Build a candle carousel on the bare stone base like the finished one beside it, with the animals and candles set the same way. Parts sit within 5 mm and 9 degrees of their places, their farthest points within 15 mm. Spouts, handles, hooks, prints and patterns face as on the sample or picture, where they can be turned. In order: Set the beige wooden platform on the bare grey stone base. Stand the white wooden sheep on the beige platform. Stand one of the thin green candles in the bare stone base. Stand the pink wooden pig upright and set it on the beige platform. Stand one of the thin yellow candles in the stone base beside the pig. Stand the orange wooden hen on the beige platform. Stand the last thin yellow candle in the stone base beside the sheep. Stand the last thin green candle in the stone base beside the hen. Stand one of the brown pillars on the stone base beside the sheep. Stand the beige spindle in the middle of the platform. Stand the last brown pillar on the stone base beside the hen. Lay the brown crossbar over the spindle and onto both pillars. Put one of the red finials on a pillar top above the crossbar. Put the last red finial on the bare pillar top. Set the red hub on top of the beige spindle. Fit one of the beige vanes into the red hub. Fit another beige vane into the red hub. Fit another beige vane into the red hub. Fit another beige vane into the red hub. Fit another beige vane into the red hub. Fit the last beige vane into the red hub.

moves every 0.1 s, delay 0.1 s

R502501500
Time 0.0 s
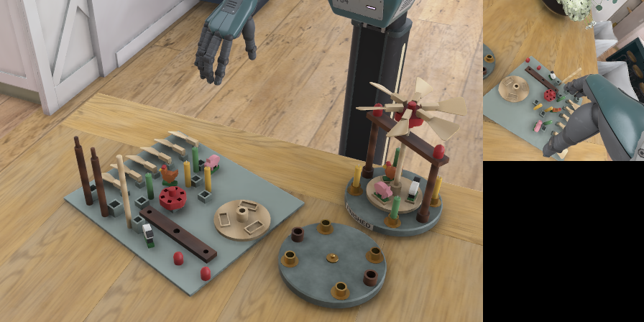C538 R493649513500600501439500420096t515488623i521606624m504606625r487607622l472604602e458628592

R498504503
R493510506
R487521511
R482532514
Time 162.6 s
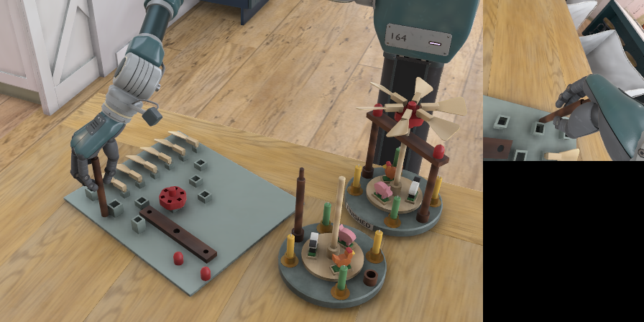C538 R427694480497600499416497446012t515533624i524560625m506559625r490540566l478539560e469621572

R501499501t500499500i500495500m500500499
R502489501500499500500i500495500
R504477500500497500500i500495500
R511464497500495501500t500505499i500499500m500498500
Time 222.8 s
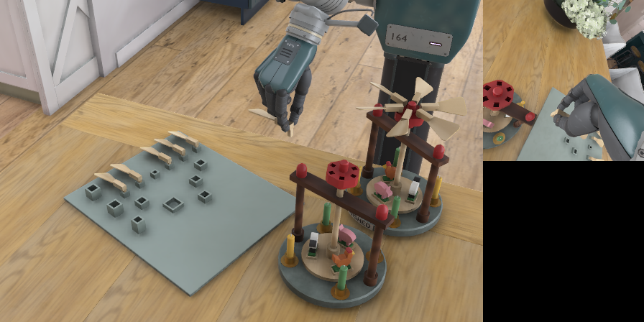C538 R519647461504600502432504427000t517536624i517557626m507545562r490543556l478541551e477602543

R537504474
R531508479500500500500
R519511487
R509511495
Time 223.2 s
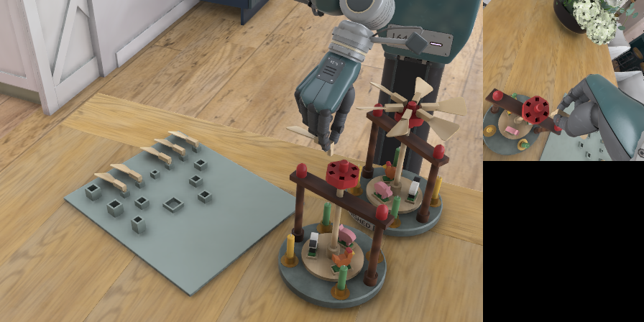C538 R533649450504600502432504427000t517536624i517557626m507545562r490543556l478541551e487598525

R503507499
R502503501
hold
hold
R501503501499502503500
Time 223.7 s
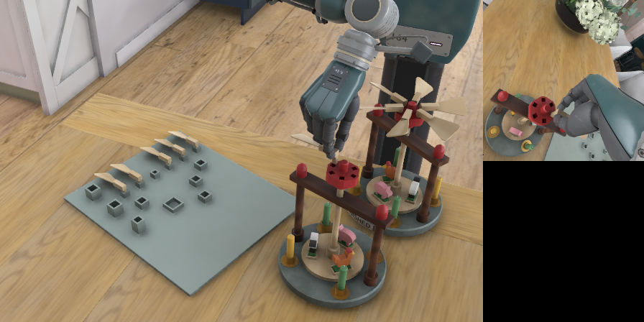C538 R534652449504600502432504427000t517536624i517557626m507545562r490543556l478541551e488599523

R501504501499504506500
R501503501499503505500
hold
R501502501
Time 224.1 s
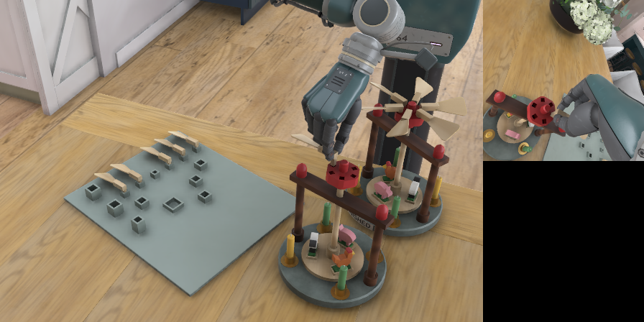C538 R534653449499600501430499429000t517536624i517557626m507545562r490543556l478541551e490598521

hold
R502503500
R502503500
hold
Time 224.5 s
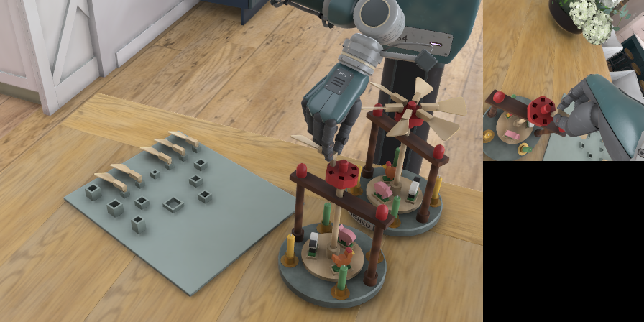C538 R534653449498600500429499429000t517536624i517557626m507545562r490543556l478541551e490598521

R501502501
hold
hold
R501504501500499499500
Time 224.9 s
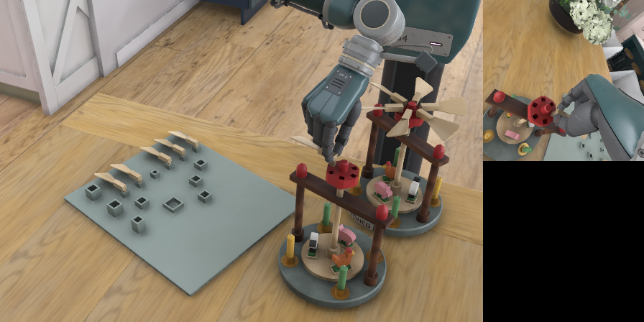C538 R534654449498600500429499429000t517536624i517557626m507545562r490543556l478541551e490599521

R500506501500499498500
R499507501500498498500
R500507500
R500505500501499499500
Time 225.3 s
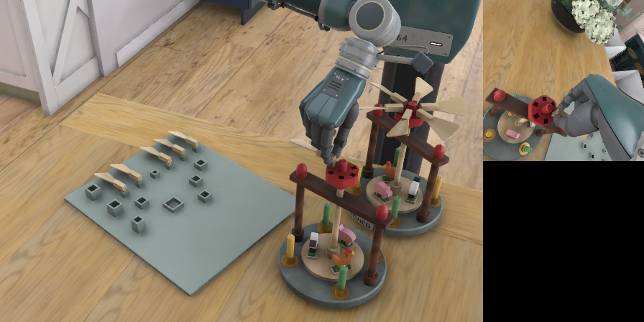C538 R533655449501600500431501428000t517536624i517557626m507545562r490543556l478541551e489600522

hold
hold
hold
R502503501499500500500
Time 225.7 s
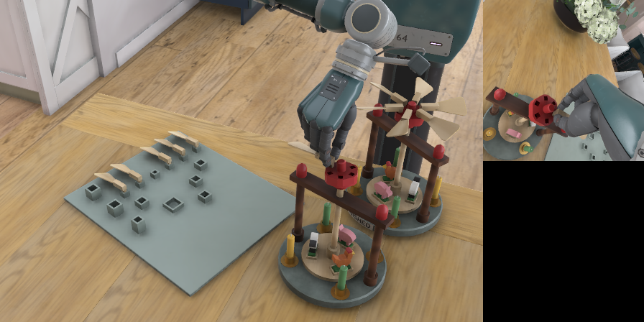C538 R533656449502600501431502427000t517536624i517556626m507545562r490543556l478541551e488601522

R502504501498500499500
R501505502498500498500
R501505501498501498500
R501505501498501499500
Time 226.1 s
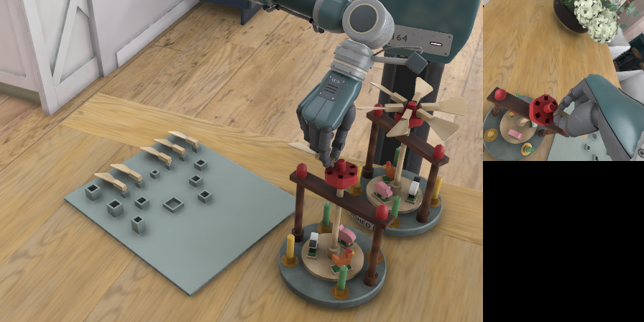C538 R533656449503600499431501427000t517536624i517557626m507545562r490543556l478541551e487601523

R501505501498500499500
R501505501
R502505501499500499500
R502505501
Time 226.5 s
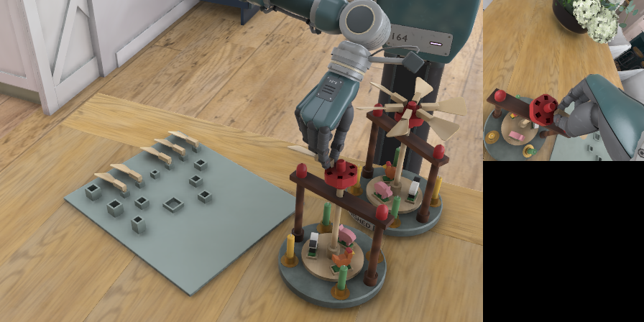C538 R533657449505600496431500428000t517536624i517557626m507545562r490543556l478541551e486602524

hold
hold
R502502501t502510497i501488495
R502501501t501503499i500496499
R502500500t500499500i500501500
